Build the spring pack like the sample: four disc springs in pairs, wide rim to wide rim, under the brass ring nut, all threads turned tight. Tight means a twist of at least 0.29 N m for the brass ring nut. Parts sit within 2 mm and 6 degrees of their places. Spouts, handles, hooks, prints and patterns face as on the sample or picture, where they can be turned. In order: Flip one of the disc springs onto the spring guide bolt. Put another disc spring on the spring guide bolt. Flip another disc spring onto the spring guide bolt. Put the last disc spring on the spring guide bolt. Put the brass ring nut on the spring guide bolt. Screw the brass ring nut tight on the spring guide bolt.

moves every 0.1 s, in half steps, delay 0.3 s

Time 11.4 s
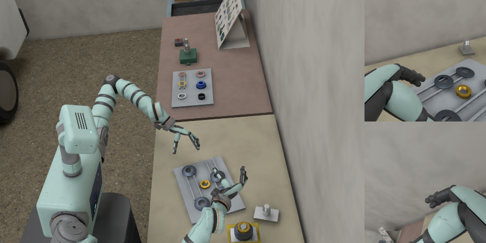C541 R505767490484479597590538523081t513490603i518589604m503590605e434805410 L464814562507582443401501488081t513510603i518411604m503410605e385775637

R488486516517482561500e510486516
R488486512512484553500e510488516
R489490508509486542500
R492490507507490532500
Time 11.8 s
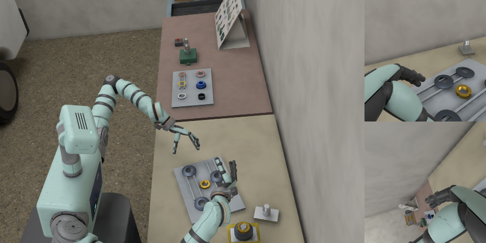C541 R502763495490451587547575547081t513490603i518589604m503590605e437801413 L464814562507582443401501488081t513510603i518411604m503410605e385775637

R493492505505492522500
R493494501503496512500
hold
R496496498
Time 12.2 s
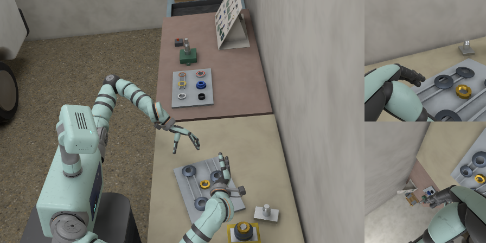C541 R501761498500443582514581556081t513490603i518589604m503590605e439799416 L464814562507582443401501488081t513510603i518411604m503410605e385775637

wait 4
R495496496
R494494495
hold
hold
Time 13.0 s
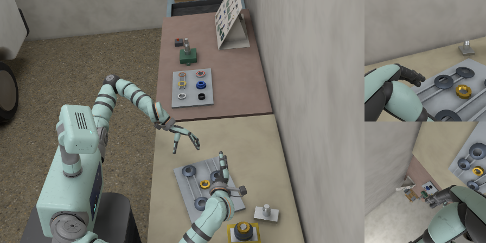C541 R500760498502442582509581557081t513490603i518589604m503590605e439799416 L464814562507582443401501488081t513510603i518411604m503410605e385775637

hold
Rm500499500
Ri498500500m500487500
Ri497500500m500460488
Ri496500500m501454471
Ri497500500m502465461
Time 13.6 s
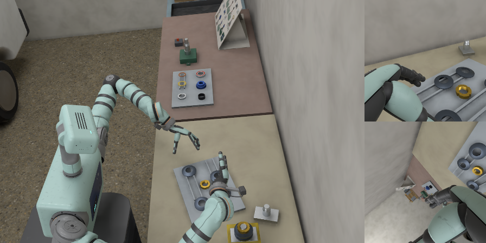C541 R500760498501442582509581557081t513490603i518589604m503589605e439799415 L464814562507582443401501488081t513510603i518411604m503410605e385775637

Rm502485469
Ri499500500
hold
hold
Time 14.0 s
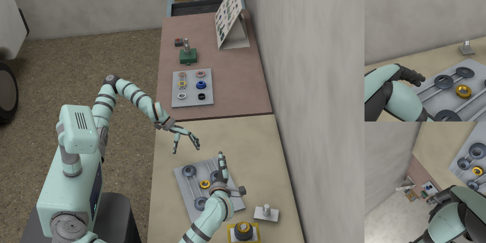C541 R500760498501442582509581557063t513490603i514589604m504541578e439799415 L464814562507582443401501488081t513510603i518411604m503410605e385775637

Lm500501500
Li498500500m500513500
Li497500500m500540488
Li496500500m501546471
Li497500500m502535461
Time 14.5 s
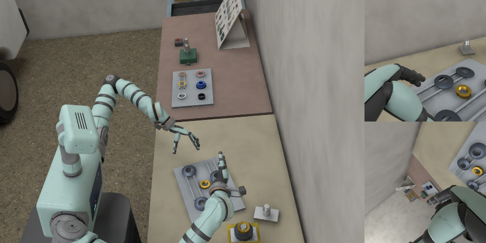C541 R500760498501442582509581557061t513490603i513589604m505537562e439799415 L464814562507582443401501488081t513510603i518411604m503411605e385775637

Lm502515470
hold
Lm500501494
hold
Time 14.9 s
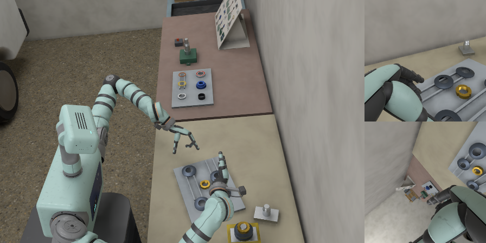C541 R500760498501442582509581557061t513490603i513589604m505537562e439799415 L464814562507582443401501488063t513510603i514411604m504459578e385775637

L496500500t500495501i500505501
L496510500
L494516499t500495501i500504501
L494516499t500495501i500501500
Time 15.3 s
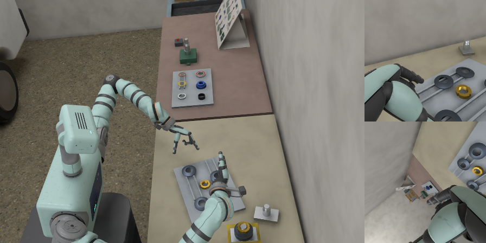C541 R500760498501442582509581557061t513490603i513589604m505537562e439799415 L464814562507582443401501488061t513511603i513412604m505463563e385775637

L496512500t500489502i500507501m500500498
Lt500499500i500497499m500500501
Lt500494501i500501500m500500499
L496496500t500488501i500507501m500500497
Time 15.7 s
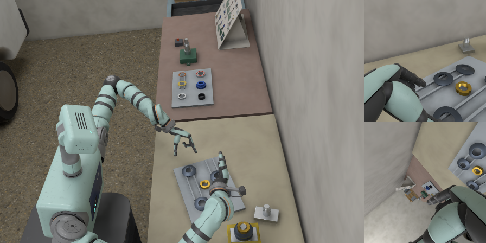C541 R500760498501442582509581557061t513490603i513589604m505537562e439799415 L464817562507582443401501488050t513505605i513421607m505463562e385776637

Lt500483501i500511501m500500497
L497508496501502498500t500488500i500507500m500500497
L497526488501504498500t500513498i499485497m500500503
L498542481501506498500t500518498m500501503
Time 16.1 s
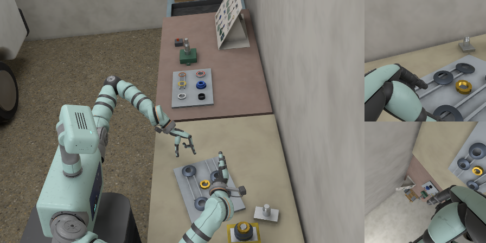C541 R500760498501442582509581557061t513490603i513589604m505537562e439799415 L464818562507582443401501488038t513496606i514428608m505463561e385777637

L500552478501506498500i499484497m500500502
L500552478498506499500m500500501
L499544484500504500500
L497534492501502498500m500500501
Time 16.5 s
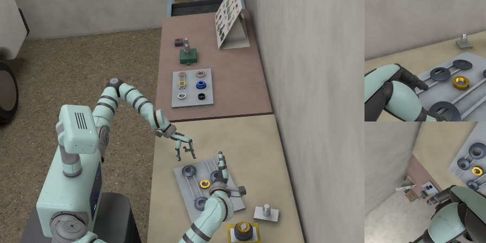C541 R500760498502442582509581557061t513490603i513589604m505537562e439799415 L464824560507582443400502491040t513497606i513425607m505464561e388782637

L495528496
L496520498
hold
L498500499
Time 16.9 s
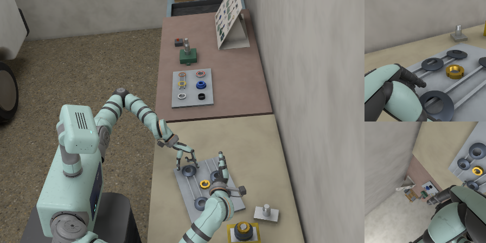C541 R500760498502442582509581557061t513490603i513589604m505537562e439799415 L465834556505582443400502494049t513504604i513421607m505464562e390796636

hold
hold
hold
L496494498
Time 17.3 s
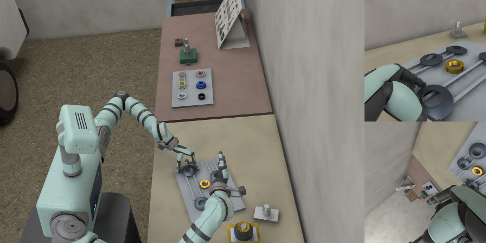C541 R500760498501442582509581557061t513490603i513589604m505537562e439799415 L464838556505582443400503495049t513504604i513421607m505464562e390799636

L496492498
L496494498
hold
L496496498
hold
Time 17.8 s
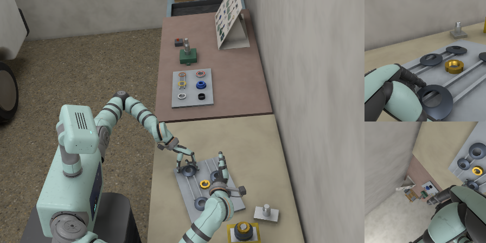C541 R500760498501442582509581557061t513490603i513589604m505537562e439799415 L464838556505582443400503494049t513504604i513421607m505464562e390798636

hold
L498498499
hold
L501498498
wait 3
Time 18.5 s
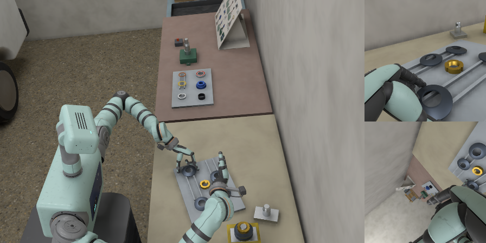C541 R500760498501442582509581557061t513490603i513589604m505537562e439799415 L464838556505582443400503494049t513504604i513421607m505464562e390798636

Rt500504501i500496501 Lt500495500i500498499
Lt500489500i500504499
Rt500504501i500496501 Lt500488500i500505499
Lt500496500
Li500496500
L496496498t500496500i500501501m500500499
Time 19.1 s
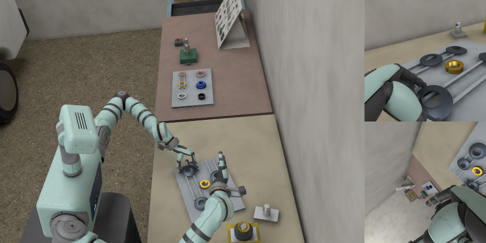C541 R500760498501442582509581557055t513493604i513585605m505537562e439799415 L465838556505582443400503494041t513497605i513424607m505464562e390799636

Lt500491500i500507501m500500497
Lt500489500i500509501
R495506497501500503500 L498492499m500500497
R489528499505506507500 L498478499m500500497
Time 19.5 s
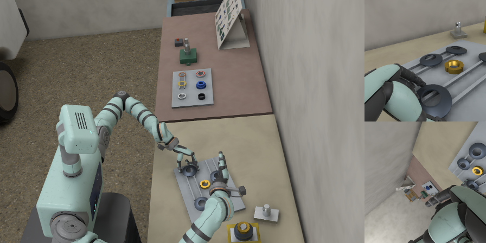C541 R500760498501442582509581557053t513494604i513584605m505537562e439799415 L464838556505582443400503494039t513495605i512422606m505464562e390799636

R482550500511512514500 L496458498i501509501
R476572499515516520500 L497430496i501509500m500500497
R475578501516518521500 L504414487495502497500
R479564503514514518500 L516410468484504492500
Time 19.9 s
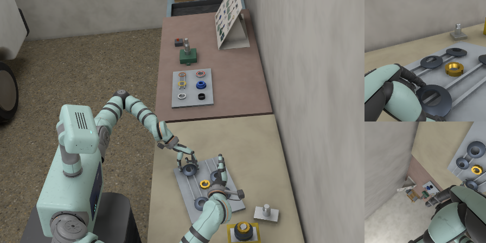C541 R499765498507440580507580559053t513494604i513584605m505537562e437802414 L465835556505582443400503494037t512493605i512422606m505464558e390797636

R484544501509510513500 L525416452475504488500t501491500m500500498
R493520501 L532426442472504484500t502490499i501510500
R497504501 L533432436468506483500
L534434434467506482500i500509501m500499499
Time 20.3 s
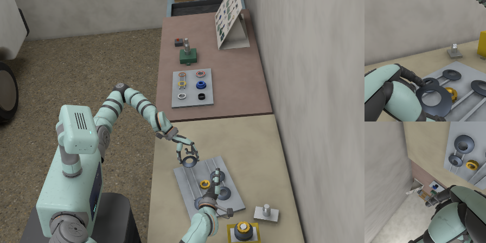C541 R496779498524435572504575566053t513494605i513584605m505537562e429816409 L466819552507579438400505496037t512493605i513423606m505464555e393788636

L534434434467506482500
L535432432467506482500
L535434432468504483500
L535436432468504483500
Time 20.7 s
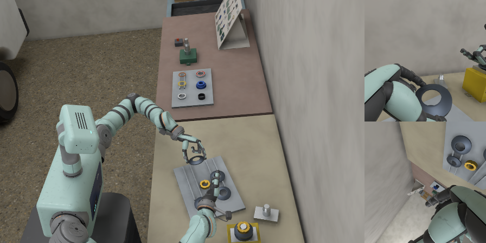C541 R495782498527434570503574568053t513494605i513584605m505537562e428818408 L475804538512561422401516497038t513493604i513423606m505463554e405800631

L535436432467504482500
L537436433467504482500
L532440438470504483500
L524452451476504486500
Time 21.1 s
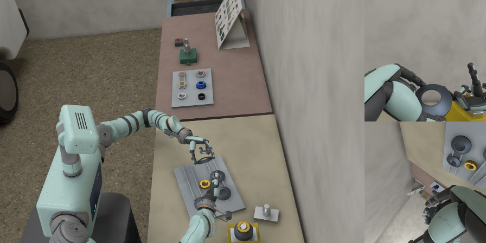C541 R495782498527434570503574568053t513494605i513584605m505537562e428818408 L484787521515536408405530496038t513493604i512422606m505463553e419812618

L515468469483502489500
L506486487
L498494499t499491500i501511501
hold
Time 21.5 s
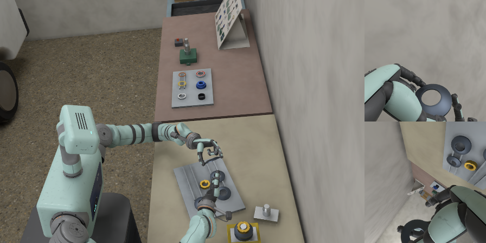C541 R495782498527434570503574568053t513494605i513584605m505537562e428818408 L491775509514515402408539492038t513493604i512422606m505463553e430821601

hold
hold
Lt502489499i501509500
hold
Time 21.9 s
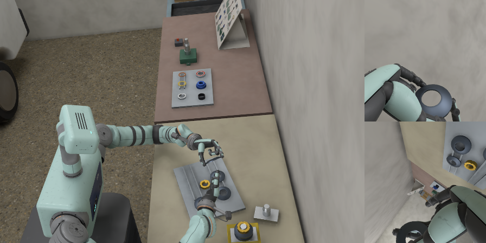C541 R495782498527434571503574567053t513494605i513584605m505537562e428817408 L492774508515513402409540491038t512493605i512423606m505463553e431822598

R499498502
hold
hold
hold
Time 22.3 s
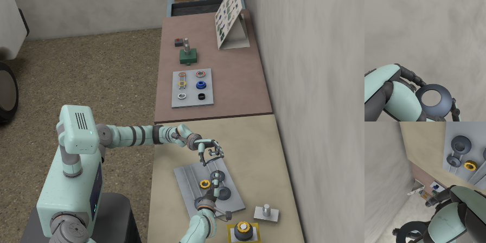C541 R495782498527434570503574568053t513494605i513584605m505537562e428818408 L492774508515513402409540491038t512493604i513423606m505463553e431822598

R491484509
R487474518
R485472522
R487472523
